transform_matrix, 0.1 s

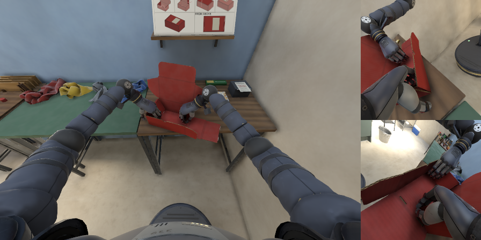R 592 -29 886, 1 0 -100, 1 100 0, 0, tips 16 40 123, 20 53 124, 5 50 124, -12 49 121, -27 51 109. L 588 180 903, 1 5 -100, 15 99 5, 65, tips 15 -7 124, 21 -87 126, 4 -87 126, -13 -87 121, -27 -88 109. Base. Head 1 49. Camera 125 1 1426, 66 1 -75, 1 -100 0
right matrix: -1.000 0.011 0.010 0.592 0.011 1.000 0.001 -0.029 -0.010 0.001 -1.000 0.886; gripper: 0.000; thumb: 0.016 0.040 0.123; index: 0.020 0.053 0.124; middle: 0.005 0.050 0.124; ring: -0.012 0.049 0.121; little: -0.027 0.051 0.109
left matrix: -0.989 0.148 0.010 0.588 0.149 0.987 0.053 0.180 -0.002 0.054 -0.999 0.903; gripper: 0.065; thumb: 0.015 -0.007 0.124; index: 0.021 -0.087 0.126; middle: 0.004 -0.087 0.126; ring: -0.013 -0.087 0.121; little: -0.027 -0.088 0.109
base: 0.000 0.000 0.000
head: 0.012 0.850

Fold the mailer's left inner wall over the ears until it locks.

right matrix: -1.000 0.008 0.001 0.591 0.008 1.000 -0.009 -0.031 -0.001 -0.009 -1.000 0.873; thumb: 0.016 0.048 0.120; index: 0.020 0.049 0.123; middle: 0.005 0.049 0.124
left matrix: -0.977 0.213 0.014 0.595 0.213 0.976 0.051 0.181 -0.003 0.053 -0.999 0.901; index: 0.021 -0.086 0.126; middle: 0.004 -0.087 0.125; ring: -0.013 -0.085 0.121; little: -0.027 -0.089 0.109
head: 0.009 0.850
